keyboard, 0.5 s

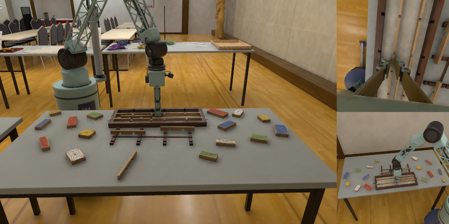R -61 549 1240, 0 100 0, 2 0 -100, 17. Base. Camera 585, 0 41 91, 100 0 0

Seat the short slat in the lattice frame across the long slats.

> a14 r27 s4 z3
